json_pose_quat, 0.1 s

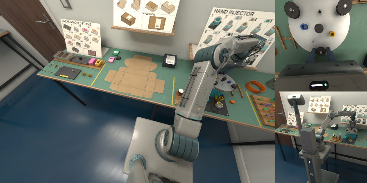R 621 -309 130, 0 0 -100, -3 100 0, 38. Base. Camera -10 168 634, 51 14 -85, 26 -97 0
{"arm": {"position": [0.621, -0.309, 0.130], "rotation": [0.000, -0.013, 1.000, 0.001], "gripper": 0.038}, "base": [0.000, 0.000, 0.000]}

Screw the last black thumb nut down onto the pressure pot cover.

{"arm": {"rotation": [0.000, -0.233, 0.973, 0.001]}}
